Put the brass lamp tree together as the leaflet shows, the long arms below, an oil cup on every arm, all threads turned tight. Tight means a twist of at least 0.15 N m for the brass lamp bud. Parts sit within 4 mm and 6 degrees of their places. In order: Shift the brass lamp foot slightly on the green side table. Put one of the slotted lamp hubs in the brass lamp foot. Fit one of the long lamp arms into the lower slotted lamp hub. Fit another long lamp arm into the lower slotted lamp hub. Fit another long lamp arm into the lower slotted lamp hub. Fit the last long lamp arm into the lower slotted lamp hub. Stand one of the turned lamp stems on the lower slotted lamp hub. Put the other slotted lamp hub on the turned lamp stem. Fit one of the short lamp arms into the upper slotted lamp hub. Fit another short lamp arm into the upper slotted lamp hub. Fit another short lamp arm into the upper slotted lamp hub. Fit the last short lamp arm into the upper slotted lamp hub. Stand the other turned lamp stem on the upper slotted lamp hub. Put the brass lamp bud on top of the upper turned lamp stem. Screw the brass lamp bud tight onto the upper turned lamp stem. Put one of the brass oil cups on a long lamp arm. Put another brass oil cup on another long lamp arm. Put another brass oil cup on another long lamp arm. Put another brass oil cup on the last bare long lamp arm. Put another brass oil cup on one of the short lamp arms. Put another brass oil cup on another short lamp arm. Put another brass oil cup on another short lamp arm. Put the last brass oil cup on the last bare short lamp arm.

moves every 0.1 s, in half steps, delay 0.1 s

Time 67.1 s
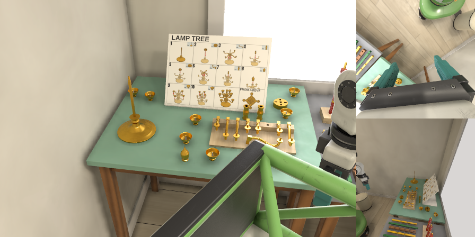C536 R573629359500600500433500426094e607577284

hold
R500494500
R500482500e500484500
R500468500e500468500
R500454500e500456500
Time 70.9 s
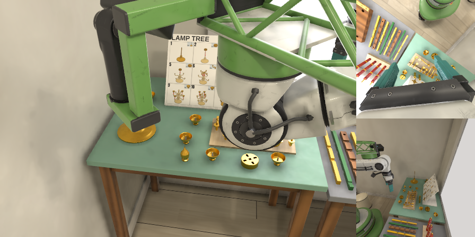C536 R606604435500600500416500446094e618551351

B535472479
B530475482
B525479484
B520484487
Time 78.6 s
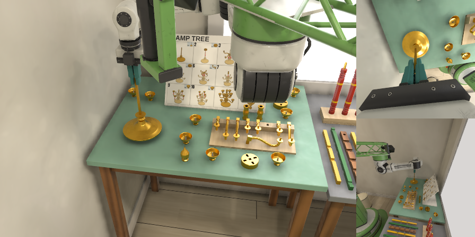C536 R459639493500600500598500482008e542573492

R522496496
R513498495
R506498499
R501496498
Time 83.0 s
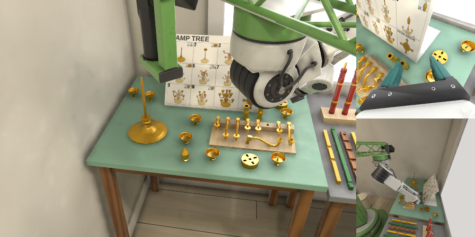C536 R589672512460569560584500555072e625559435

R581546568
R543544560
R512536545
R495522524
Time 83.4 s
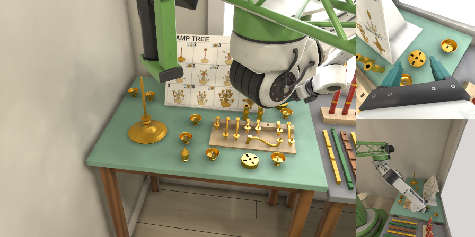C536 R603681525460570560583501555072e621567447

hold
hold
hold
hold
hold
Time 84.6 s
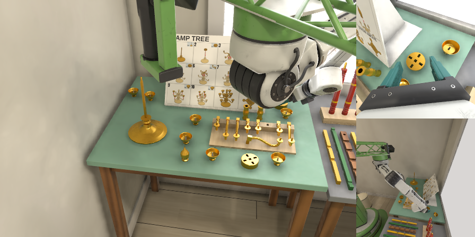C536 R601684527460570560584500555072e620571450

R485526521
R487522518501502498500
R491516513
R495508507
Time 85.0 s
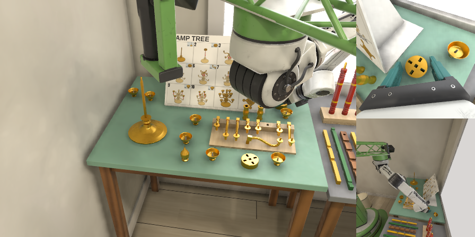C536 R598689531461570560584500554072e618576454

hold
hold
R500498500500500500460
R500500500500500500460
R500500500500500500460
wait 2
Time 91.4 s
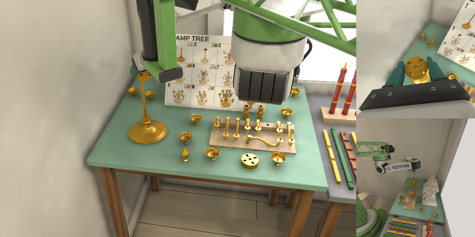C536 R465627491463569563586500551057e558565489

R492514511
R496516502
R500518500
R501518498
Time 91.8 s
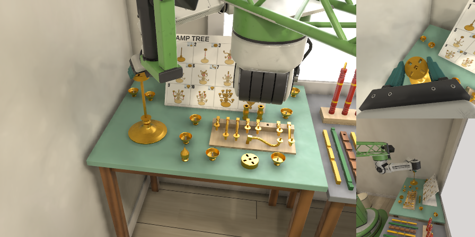C536 R462631494463567564586500551057e557568490

R501518498
R501522498
R501536498
R500552500
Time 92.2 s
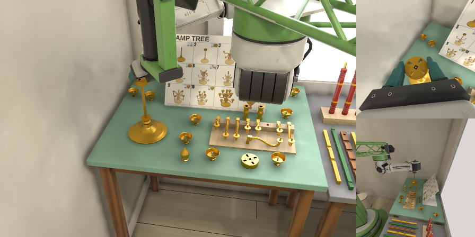C536 R462635494463567564586500551057e556572491

R500564500e491540506
R501570498e492546504
R501574498e490550503
R501576498e493554503
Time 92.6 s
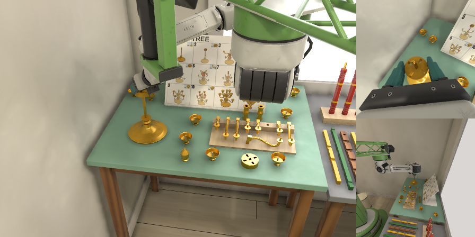C536 R462648494463567564586500551057e554580492

R503572500e491550499
R503574500e494552498
R503564500e494542498
R501552498500500500500
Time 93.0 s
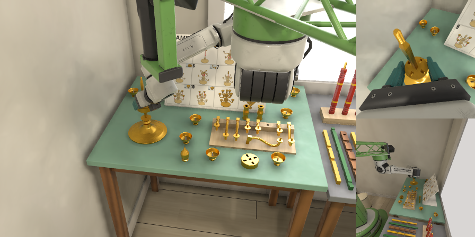C536 R462664494462567564586500551057e553592492

R501538498
R503522500
R503508500
hold
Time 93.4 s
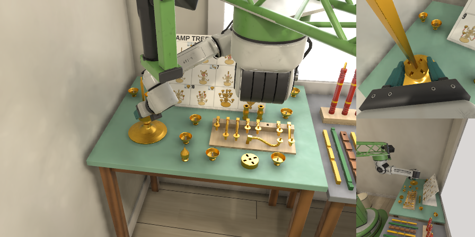C536 R462672494462567564586500551058e552597491

hold
R503502500
R503500500498500499512
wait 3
R500498500
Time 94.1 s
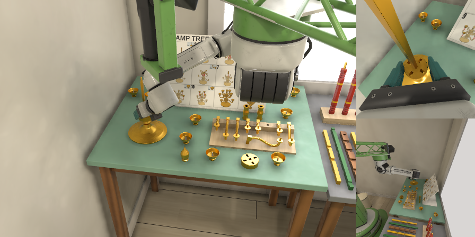C536 R463673494462567564586500551067e552598491

hold
hold
hold
R505488489
R512478479
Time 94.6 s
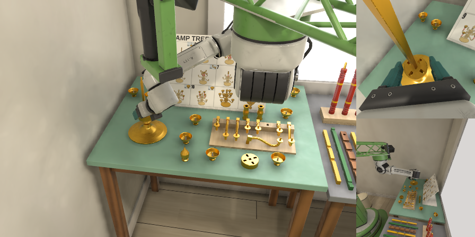C536 R462672494462567564586500551069e552597491

R521466468498500499500
R532462459497496498500e517470500
R559462452492490494500e550450499
R589468448487484491492e581434489
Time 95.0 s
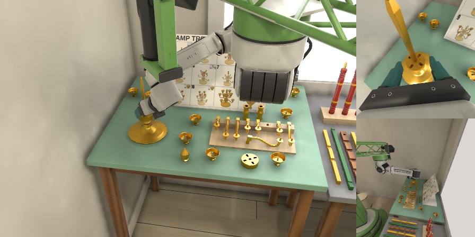C536 R467666488462568562585500552069e555594491

R612480450480476483500
R626490455475468477483
R634498461471458469500e606348441
R629502464470456466500e565332436
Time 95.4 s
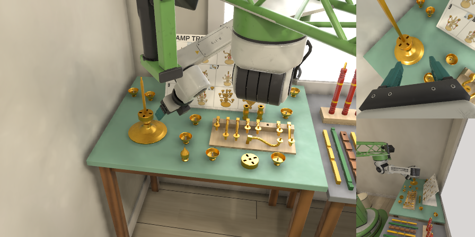C536 R488662478461579547576499565069e575577486

R584500479479470478500e542402451
R532500493e543494474
Re545548488
Re547562489
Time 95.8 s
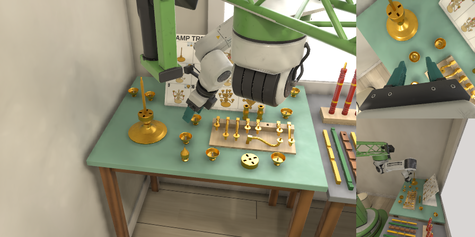C536 R506662473467590527560498580052e587558477

Re548564488
Re545570485
R500500500e542572483
Re536578481
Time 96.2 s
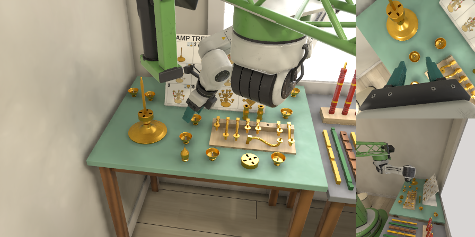C536 R506662473467590527560498580052e597571474

R510500497498498496492e535566478
R559502490490480480500e540490465
R612504484481460464483
R640504483482454460500
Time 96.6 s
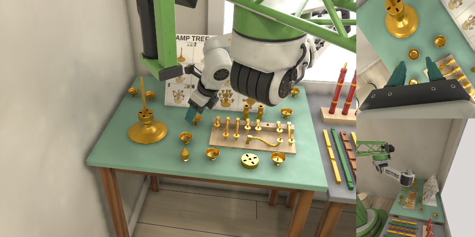C536 R510662472471593522555497583048e605580469

R645502483485458462491
R645504483489468467500
R644504485491476474500e560466410
R640504483496482482500e580496382
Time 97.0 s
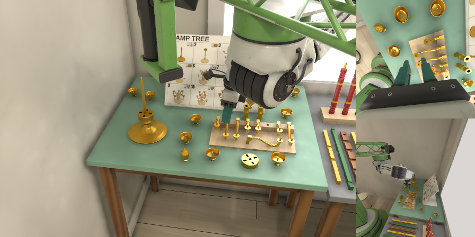C536 R539663469492599507528496596030e613561456

R637506478498488489500e578510364
R635510474e560500358
R631516471e551512350
R621526471e538524365
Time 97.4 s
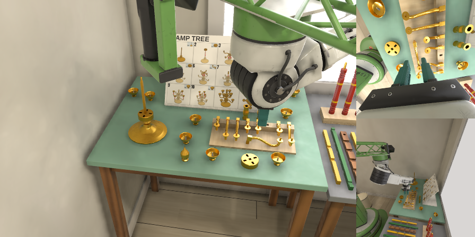C536 R568665464500600504519496598030e628560429

R605538474e522524400
R568544485e512524449
R533544494
R511528498
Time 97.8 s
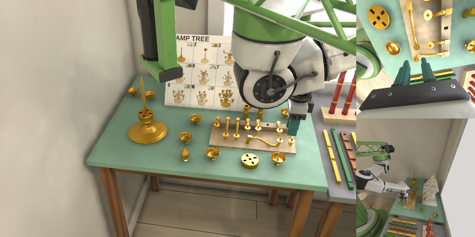C536 R589672459500600504519496598030e634565407

hold
hold
hold
hold
hold
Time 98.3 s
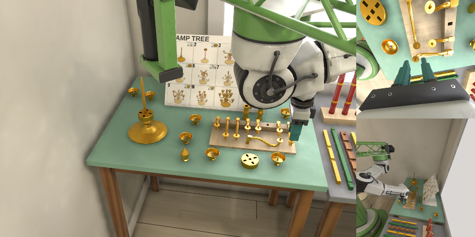C536 R590675459501600504519496598030e634568407

R499516502498500499500
R498532503498502499500
R498538503
R500530500
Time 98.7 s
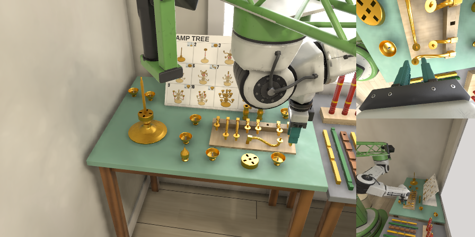C536 R590680459501600504520496598030e635570409

R500518500
hold
hold
R500498500500500500469
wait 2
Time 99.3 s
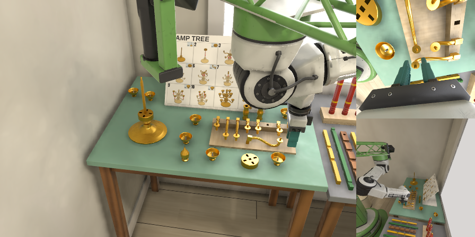C536 R590683459501600504520496598030e635574410

hold
hold
hold
hold
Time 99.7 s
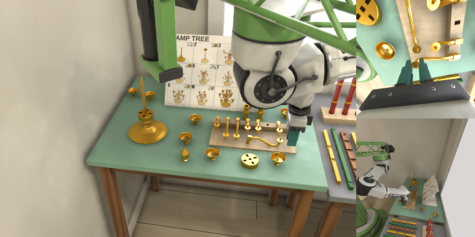C536 R590683459501600504520496598020e635574410

hold
R500486500
R500470500
R497456498
R492446497
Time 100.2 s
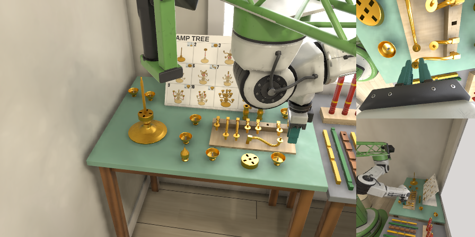C536 R590679459501600504520496598020e635572410

R470428498
R444416499
R411418500
R390428502e483488569
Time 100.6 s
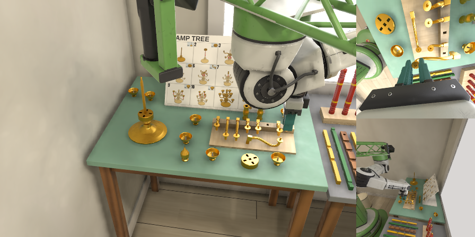C536 R581664459501600504520496598020e632561410

R376444505499500502500e485520593
R369458507e469522625
R365470509
R363480510
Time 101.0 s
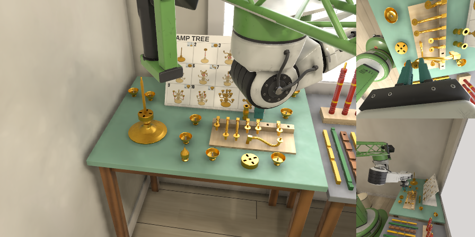C536 R556653460501600503520497598020e628561429

R361486509499500502500
R361492509497500500500
R362498507
R362500507499500502500
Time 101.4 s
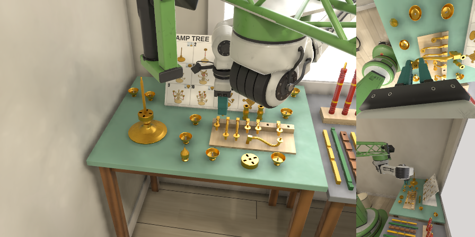C536 R527651462501600501520498598020e608564463

R362502504
R360502503
R361504499
R363504493499500502500
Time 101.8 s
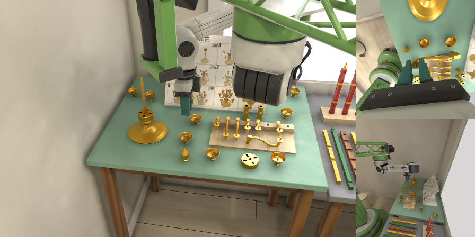C536 R498651463501600501520499598020e577569485

R363504485
R365504482
R372510482
R389520487
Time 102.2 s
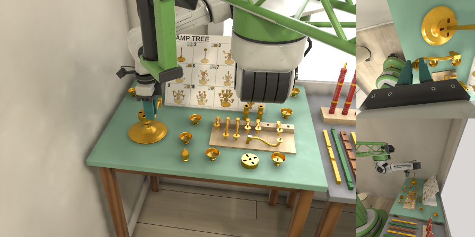C536 R470653460501600500520500598020e547573492

R430532501
R471536516
R494524518
hold
